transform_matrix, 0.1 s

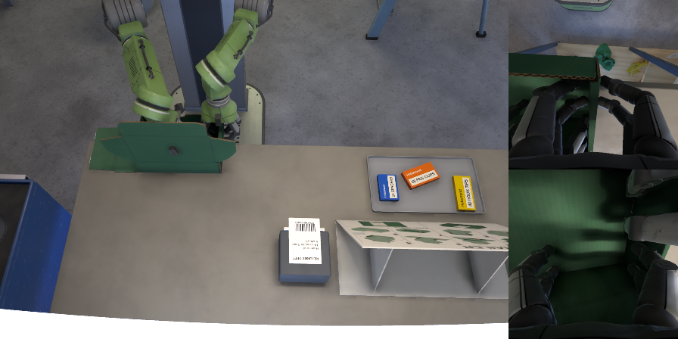R 511 22 852, 1 23 -97, -1 97 23, 114, tips 18 -65 146, 18 64 147, -18 65 147, -18 -65 147. L 440 98 853, 9 -2 -100, -3 100 -2, 14, tips 18 15 143, 18 -15 143, -18 -15 143, -18 13 142. Base. Camera 1077 210 1898, -45 -1 -89, -2 100 0
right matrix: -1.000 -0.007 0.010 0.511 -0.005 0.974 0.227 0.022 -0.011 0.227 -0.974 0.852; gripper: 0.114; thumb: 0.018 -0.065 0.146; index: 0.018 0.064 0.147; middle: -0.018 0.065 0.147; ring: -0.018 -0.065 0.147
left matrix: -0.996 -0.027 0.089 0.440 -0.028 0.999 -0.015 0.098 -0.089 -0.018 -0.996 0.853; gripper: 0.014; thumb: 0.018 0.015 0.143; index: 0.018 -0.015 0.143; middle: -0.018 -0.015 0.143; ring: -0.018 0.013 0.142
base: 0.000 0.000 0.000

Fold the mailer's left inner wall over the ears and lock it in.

right matrix: -1.000 -0.009 0.006 0.510 -0.007 0.966 0.259 0.024 -0.008 0.259 -0.966 0.845; gripper: 0.098; thumb: 0.018 -0.059 0.148; index: 0.018 0.066 0.146; middle: -0.018 0.066 0.146; ring: -0.018 -0.062 0.148
left matrix: -0.996 -0.027 0.088 0.440 -0.029 0.999 -0.015 0.098 -0.087 -0.017 -0.996 0.852; gripper: 0.019; thumb: 0.018 0.019 0.145; index: 0.018 -0.019 0.145; middle: -0.018 -0.019 0.145; ring: -0.018 0.018 0.144
